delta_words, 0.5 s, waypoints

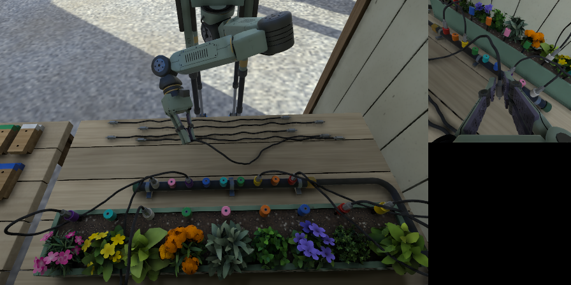R -97 583 410, 31 49 -82, -80 -33 -50, 14. Base. Camera 716, -2 83 55, 100 2 0

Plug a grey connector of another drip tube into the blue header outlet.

R right 46 down 9 near 83 tipnear 17 cw 9 tipright 22 close 14 B500500500
